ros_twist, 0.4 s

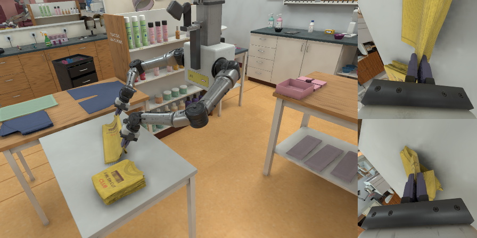R 566 -297 92, 53 -16 -83, -79 25 -55, 4. L 679 69 91, 53 -16 -83, -79 25 -56, 6. Base. Camera 989 1085 831, -48 -71 -51, -81 58 -5

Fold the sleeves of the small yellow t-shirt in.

right_twist: {linear: {x: -0.033, y: 0.011, z: -0.053}, angular: {x: -0.02, y: -0.03, z: 0.00}}
right_gripper: {position: 0.001}
left_twist: {linear: {x: -0.034, y: 0.010, z: -0.052}, angular: {x: -0.01, y: -0.03, z: 0.00}}
left_gripper: {position: 0.007}
cmd_vel: {linear: {x: 0.000, y: 0.000}, angular: {z: 0.000}}
